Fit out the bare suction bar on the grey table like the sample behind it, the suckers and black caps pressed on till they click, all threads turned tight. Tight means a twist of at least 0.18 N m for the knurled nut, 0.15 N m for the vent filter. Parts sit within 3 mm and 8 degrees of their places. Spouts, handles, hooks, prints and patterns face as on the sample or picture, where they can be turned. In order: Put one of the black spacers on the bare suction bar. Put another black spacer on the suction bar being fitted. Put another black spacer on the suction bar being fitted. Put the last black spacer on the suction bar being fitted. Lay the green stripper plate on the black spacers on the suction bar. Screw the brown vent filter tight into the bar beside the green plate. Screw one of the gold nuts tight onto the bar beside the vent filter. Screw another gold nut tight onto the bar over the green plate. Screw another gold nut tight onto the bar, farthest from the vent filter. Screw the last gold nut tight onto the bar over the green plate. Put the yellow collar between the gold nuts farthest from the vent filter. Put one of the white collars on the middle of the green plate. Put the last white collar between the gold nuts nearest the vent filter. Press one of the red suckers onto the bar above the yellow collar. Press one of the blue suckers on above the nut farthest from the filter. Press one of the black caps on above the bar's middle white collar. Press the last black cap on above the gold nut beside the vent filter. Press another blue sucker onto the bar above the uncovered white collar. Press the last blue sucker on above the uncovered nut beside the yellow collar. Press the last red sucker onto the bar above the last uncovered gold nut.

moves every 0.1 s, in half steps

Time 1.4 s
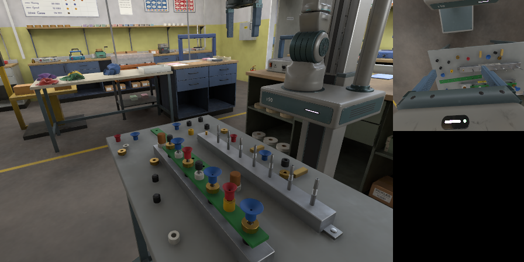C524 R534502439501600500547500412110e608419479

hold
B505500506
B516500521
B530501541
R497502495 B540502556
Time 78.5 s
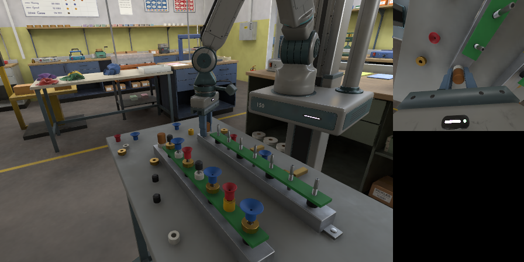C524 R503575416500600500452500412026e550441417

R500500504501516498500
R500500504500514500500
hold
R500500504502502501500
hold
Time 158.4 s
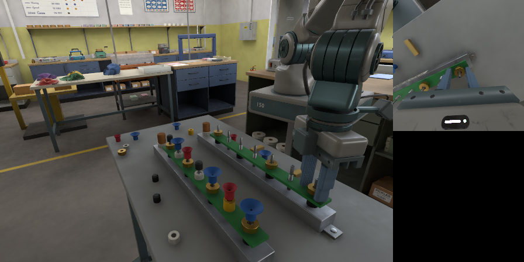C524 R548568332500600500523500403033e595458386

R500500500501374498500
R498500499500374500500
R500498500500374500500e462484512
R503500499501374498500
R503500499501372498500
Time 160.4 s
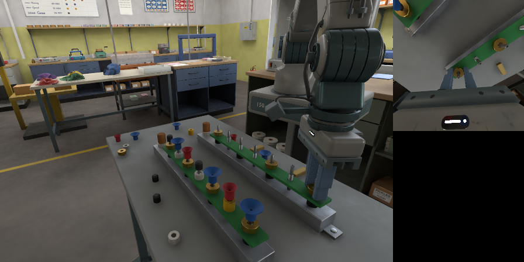C524 R548568332500600500518500598025e569451394

R498502504500628500500
R498502504502628501500
R498502504502626501500
R498502504502626501500
R495502504502628501500e547512484
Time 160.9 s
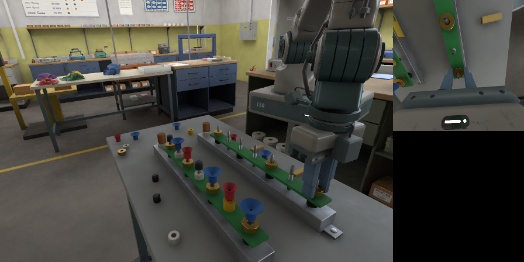C524 R548568332500600500596500527025e579452391

R495502504502628501500
R495502504502626501500
R495502504502626501500
R495502504502628501500e547518484
R495502504502628501500
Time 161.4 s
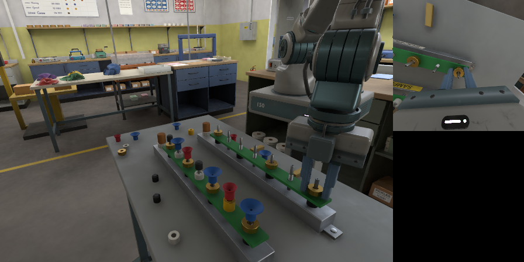C524 R548568332501600500567500426025e590456387

R495502504501628503500
R495502506501626503500
R495502506501626503500e546528485
R495502506501628503500e544532484
R495502506501628503500e542532484
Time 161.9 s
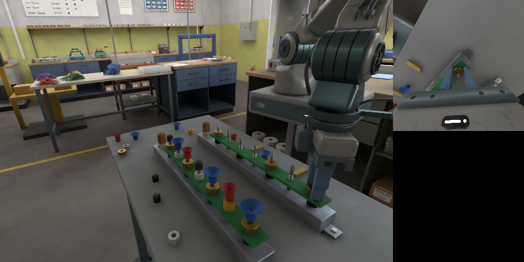C524 R548568332501600500463500407025e601461384

R495502506501628503500e540532484
R495502506501628503500e537534485
R495502506501604503500e529530488
R495502506502558501500
hold
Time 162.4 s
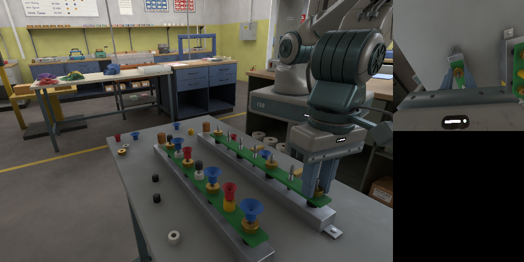C524 R549568331501600500404501471025e608468381

hold
hold
R499500502500500500500
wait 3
R500500500500500500500
hold
hold
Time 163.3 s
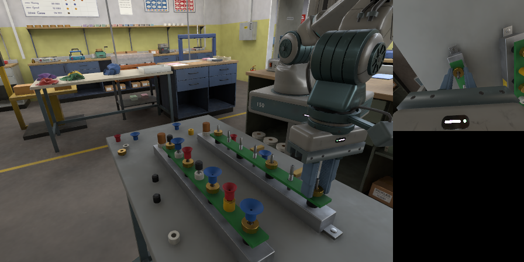C524 R549568331501600500403501475025e609468381

hold
R500500500500500500510
R500500500500500500509
R499500502500490500500
R496500503502450501500
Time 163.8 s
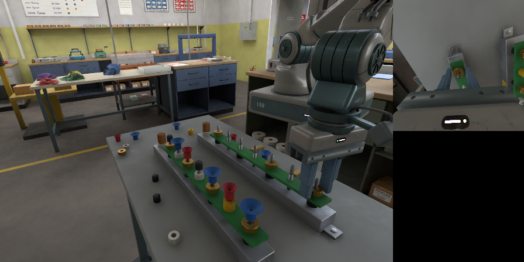C524 R549568331501600500404500473034e608468381

R495502506502404501500
R495500504500380500500e468472510
R499500502501374498500
R500500500501374498500
R500500500500374500500
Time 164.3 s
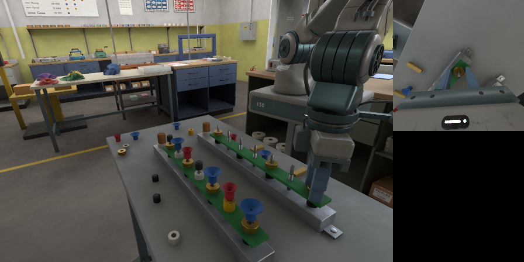C524 R548568332500600500479501402034e600461383

R500498500500376500500
R503498499501374498500e464480513
R501500498501374498500
R500500500501374498500
R500498500500376500500
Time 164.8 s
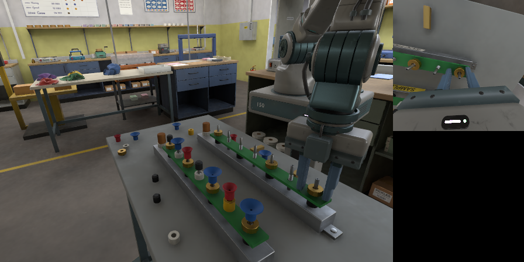C524 R548568332500600500578500437034e590456387

R500500500500376500500e461486514
R500500500500374500500
R500500500501374498500
R500498500501374498500
R500498500500384500500e465492511
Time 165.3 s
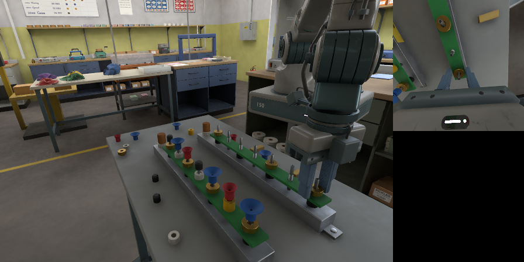C524 R548568332500600501591500541034e579452391

R502500501500426500500
R502502501500478500486
R500502500500538500500
R500500500500584500500
R499500502500608500500
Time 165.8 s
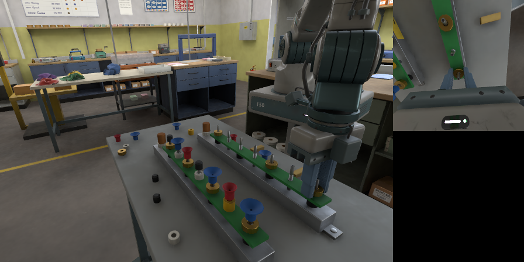C524 R548568332500600500597500526024e579452391

R499500502500612500500
R497500501500610500500e543512486
R497500501499610502500
R495500502499612502500
R495500502499612502500
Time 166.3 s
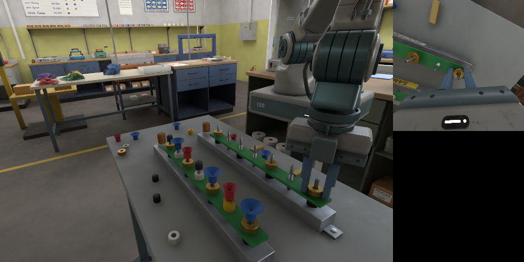C524 R549568332501600500576500435024e589455388

R495500502502610501500
R494500503502610501500
R494500503501612503500
R491500504501612503500e541524485
R491500504501612503500
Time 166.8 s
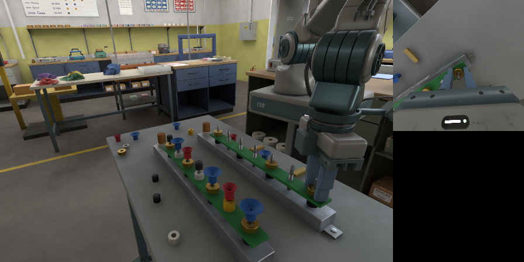C524 R549568332501600500498500400024e598459385

R490500506501604503500
R492500507501568503500
R492500507501528503500
hold
hold
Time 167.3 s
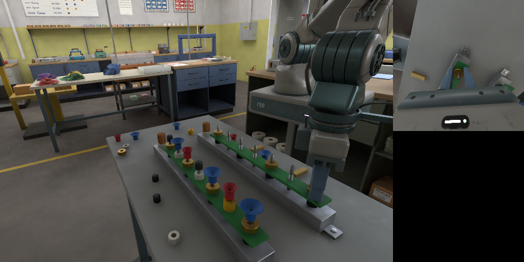C524 R549568331501600499451500413024e602462383

R492500507502534501500
R492500507501568503500
R492500507503586504500
R492500507504582502500e528526490
R495500504502554501500
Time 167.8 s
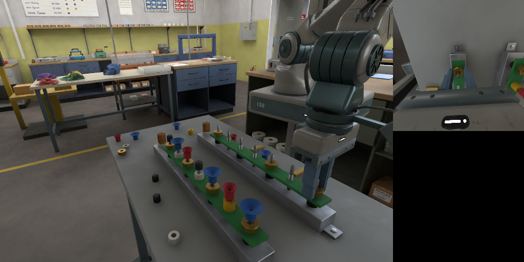C524 R548568332501600500412501453025e606466381

R496500503499524502500
hold
hold
R497500501502498501510
R497500501502498501509
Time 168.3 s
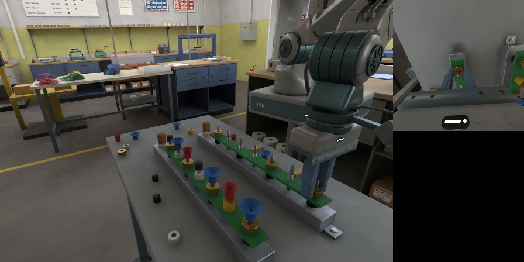C524 R548568332501600500410501457025e607467381

hold
hold
R500500500500492500500
R500500500500454500500
R500500500500412500500
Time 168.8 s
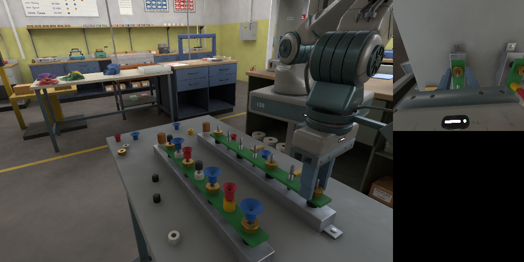C524 R548568332500600501420500440034e606466381

R500500500500388500500e469474511
R500500500501382498500
R500500500501382498500
R500498500501382498500e465476511
R500498500501382498500
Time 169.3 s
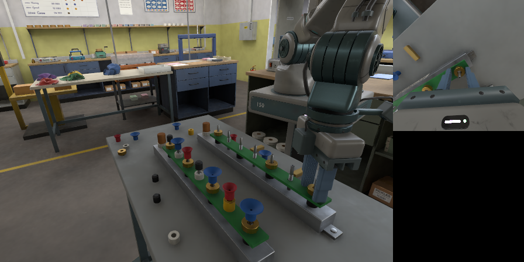C524 R548568332500600500500500400034e598459384

R500500500501382498500
R500500500498384499500
R500498500500384500500e466484514
R503498499500384500500
R501500498501382498500
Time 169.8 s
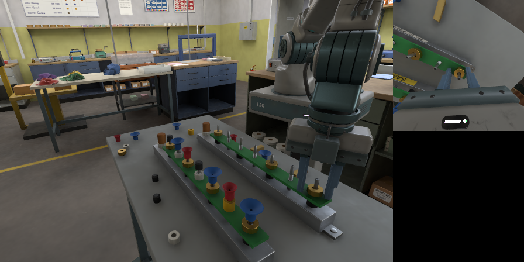C524 R548568332500600500591500458034e588455388

R500500500501382498500
R499500502500390500500e468490510
R500500500500430500500
R500498500500480500486
R500500500500538500500
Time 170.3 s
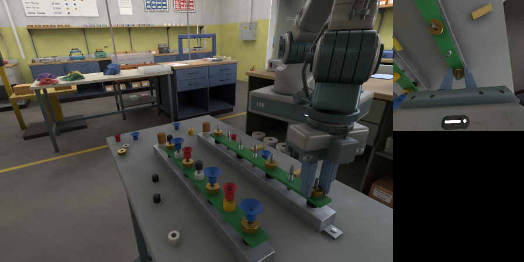C524 R548568332500600500599500515025e581453390

R499500502500580500500
R497500501500604500500
R497500501499608502500
R496500500499608502500e541516485
R495500502500610500500
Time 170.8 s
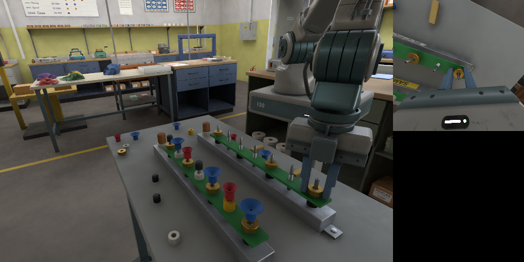C524 R549568332500600500581500441025e589455388

R495500502502610501500
R494502503502602501500
R494502503501568503500
hold
hold
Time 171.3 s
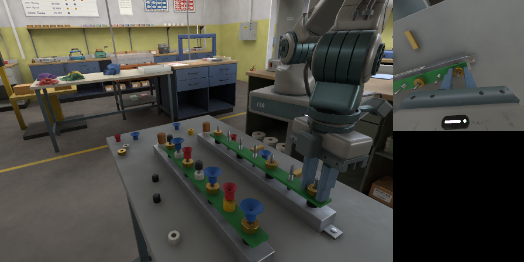C524 R548568332500600500528500404025e595458385

R497502505500502500500
hold
hold
R497500505502510501500
R497500505502518501500
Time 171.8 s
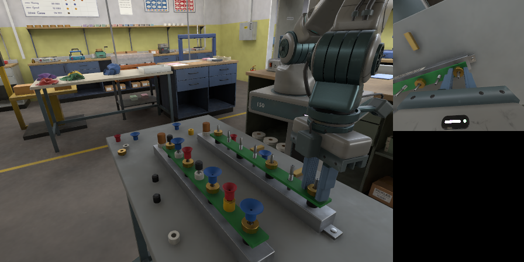C524 R548568332500600500525500403025e595458385

hold
hold
hold
R499500502500500500500
hold
hold
hold
R500500500
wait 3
R500500500500500500510
hold
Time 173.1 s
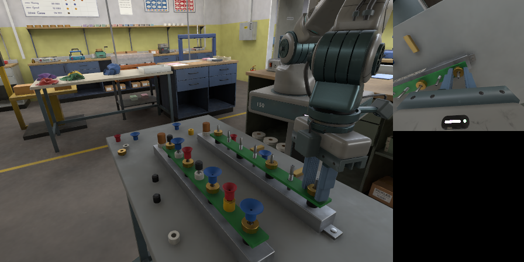C524 R548568332500600500520500402024e596458385

hold
hold
R499496502
R498482504500504500500
R494464508
R478444516502498501500
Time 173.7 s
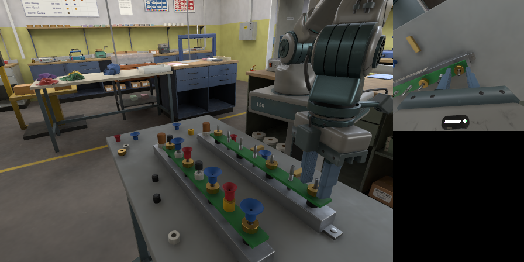C524 R548566332500600500519500402034e596456387

R457436527502494501504
R423454546501490498500
R398482562501486498500
R382498572500482500500e430490513
R381502574500482500500e428496512
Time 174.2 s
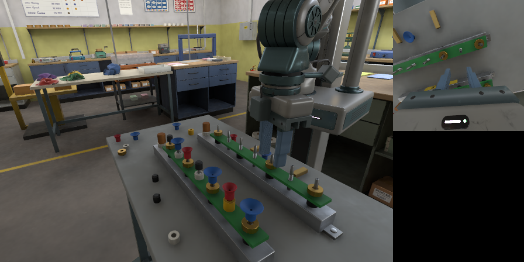C524 R528556344500600500528500404038e585450392

R381500574500482500500e423498514
R378500575500482500500e420502515
R378500575500482500500
R379500573500482500500
R379500573500482500500
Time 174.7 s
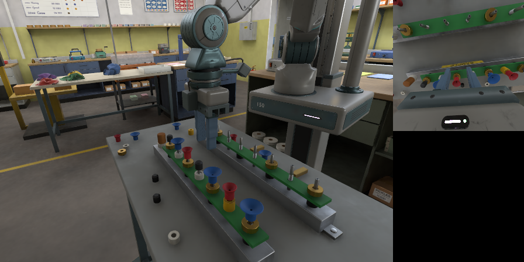C524 R498556363500600500543500410038e564451396

R378500575500484500500
R380502575500484500500
R379502573500482500500e417532525
R379502573500482500500
R379504573500482500500
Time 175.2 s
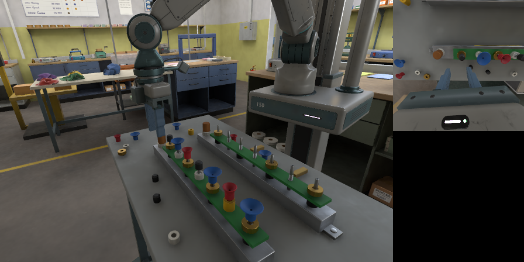C524 R467556382501600500557500418038e542458403

R380520575499484502500
R384540573499484502500
R395564563499486502500
R415572551500488500500
R448560532500492500500
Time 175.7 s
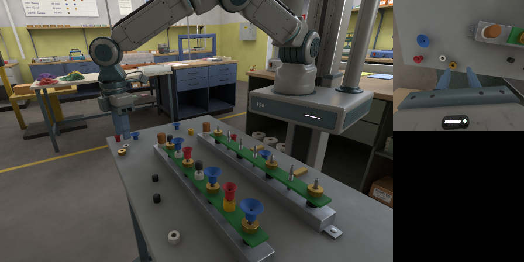C524 R440567400501600500567499426038e519475413

R477536513
R495514502
hold
hold
hold
hold
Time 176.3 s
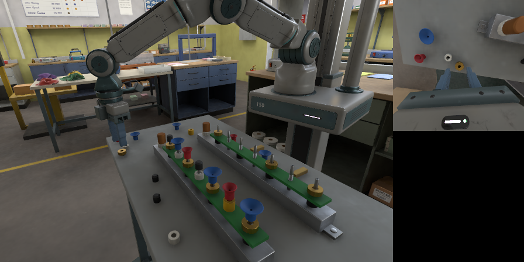C524 R437572401500600500569500427038e516480415

hold
hold
R501508498
R502518496
R502530496e500518491
R501536498
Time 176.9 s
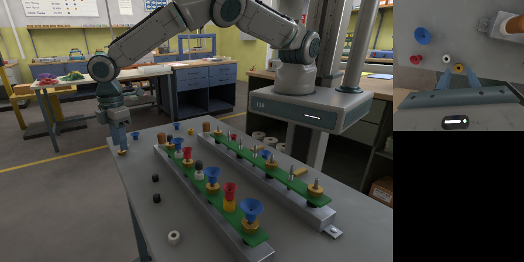C524 R437576401500600500569500427038e516482414

R503534499
R500528500
R500516500
R500508500
R500502500
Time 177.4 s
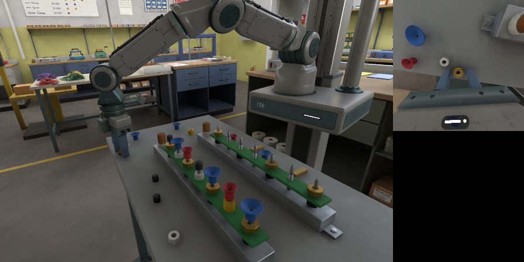C524 R437582401500600500568500427038e515485413

R500500500500500500481
R500500500
hold
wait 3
R505486498500496500500
R515466497500486500500
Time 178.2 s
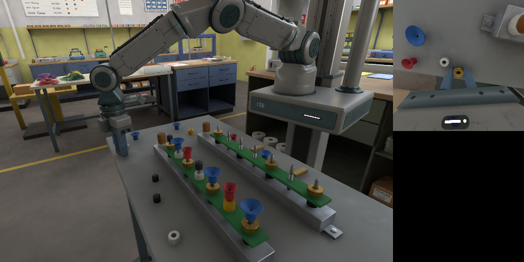C524 R437581401501600500569500428025e515484413

R544430489499462502500
R575404480500436500500
R607388472500412500500
R625396468501396498500e595370513
R635426466501388498500e592388518
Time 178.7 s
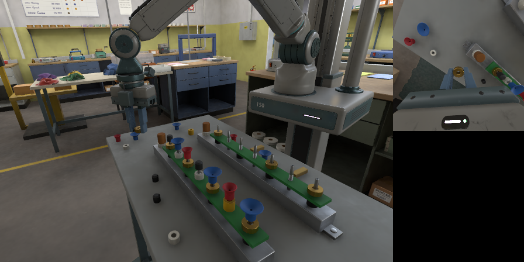C524 R457559395500600499598500478025e532457415

R636458467501386498500e580412523
R635484466501386498500
R635494466500388500500
R636498464500388500500
R635498466500388500500
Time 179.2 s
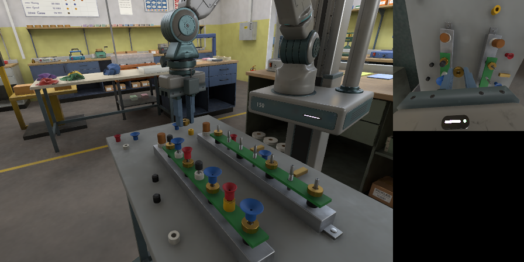C524 R491554386500600500571500570025e549439421

R633498465500388500500
R629498468500390500500
R616498472501404498500e539476511
R593500476501422498500e531484505
R560504484501450498500
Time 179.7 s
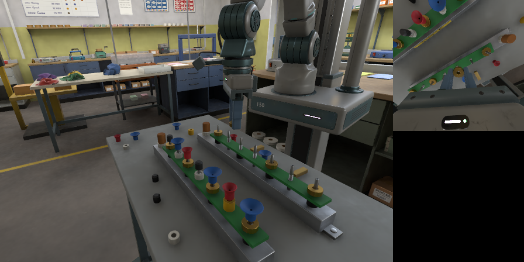C524 R522553379500600500491500600025e560432425

R528508494500476500500
R508506497498494499500
hold
hold
R499498502500500500500
hold
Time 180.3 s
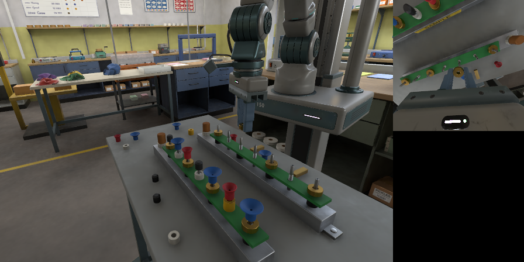C524 R525555378500600500480500598025e561431425

hold
hold
R497504501
R495508502
R493512501
R493514501
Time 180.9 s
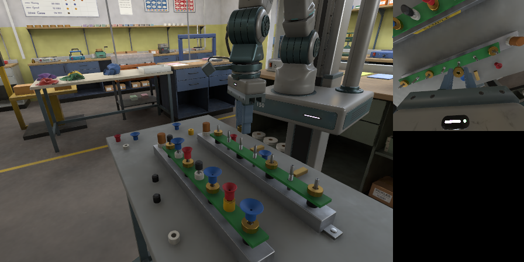C524 R524556378500600500480500598025e560432425

R495514502
R496516503502500501500
R499516502
R500516500
R500520500
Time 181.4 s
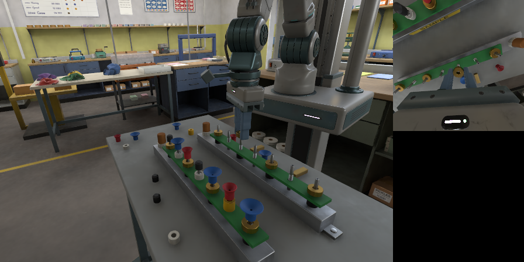C524 R524560378500600501480499598025e558434422

R500524500
R500528500
R502528501
R502526501
R500520500500508500500
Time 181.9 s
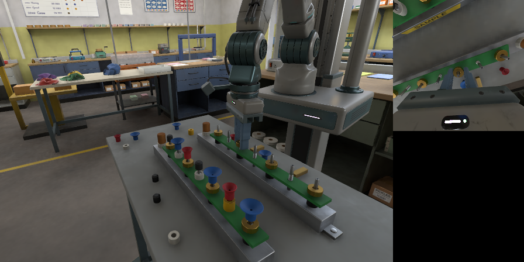C524 R524567378500600501480499598025e555437419

R500510500499550502500
R499504502499594502500
R497504501500620500500e533504470
R497504501500628500500
R496504503500628500500
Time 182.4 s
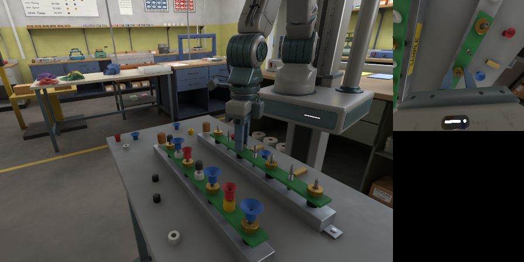C524 R524568378500600500562500578025e561438413

R496504503500628500500
R495504504499628502500e536508469
R495504504499630502500
R495504506499630502500
R496504507502628501500
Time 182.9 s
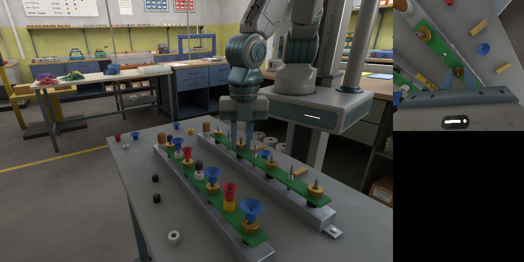C524 R524568377500600499598500479025e569440407

R496504507502628501500e541518465
R495504509502628501500e542520463
R495504509501630503500e542522463
R497504510501628503500e541524465
R497504510502628501500e541526465
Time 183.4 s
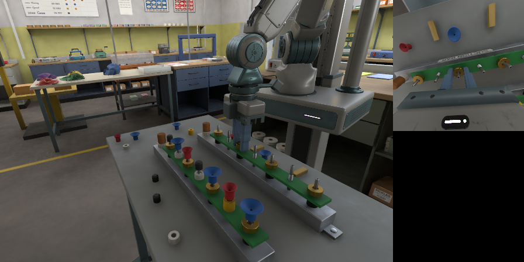C524 R524568377500600499525499403025e579444399

R497504510502628501500e539530464
R497504510502630501500e539532464
R497504510501630503500e541534465
R498504508501628503500e540536467
R498504508501628503500e537538467
